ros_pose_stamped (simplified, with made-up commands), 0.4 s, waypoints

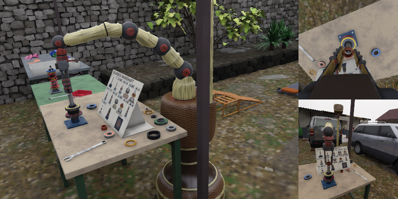R 759 -200 240, -1 1 -100, -28 -96 0, 35. Base. Camera 985 1333 670, -42 -84 -35, -88 48 -7
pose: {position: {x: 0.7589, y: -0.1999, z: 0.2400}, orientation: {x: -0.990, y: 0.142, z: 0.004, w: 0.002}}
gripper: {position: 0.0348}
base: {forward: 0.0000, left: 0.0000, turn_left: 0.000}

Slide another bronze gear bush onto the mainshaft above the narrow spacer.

pose: {position: {x: 0.7579, y: -0.1996, z: 0.1973}, orientation: {x: -0.990, y: 0.142, z: 0.003, w: 0.002}}
gripper: {position: 0.0000}
base: {forward: 0.0001, left: 0.0000, turn_left: 0.000}
